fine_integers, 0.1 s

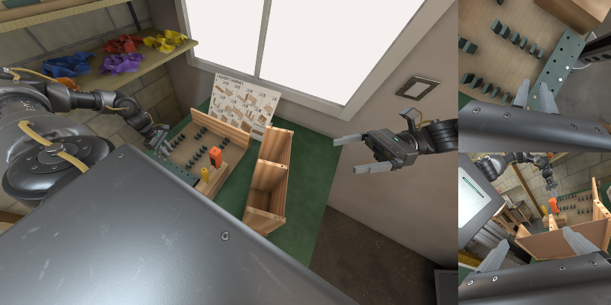R 501 -105 396, -54 77 -34, 84 47 -27, 110. L 307 541 131, 10 -32 -94, -94 -33 1, 22. Base. Head 34 55. Camera 109 40 760, 47 32 -82, 56 -83 0
50138,-10516,39616,-11440,-15766,-4434,10972,30743,54084,13091,23726,-16758,4031,2200,0,0,0,5911,9664

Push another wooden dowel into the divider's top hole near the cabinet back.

50177,-10546,39589,-11437,-15762,-4431,10972,28883,55941,9582,24520,-16253,3909,2200,6,0,0,5904,9664
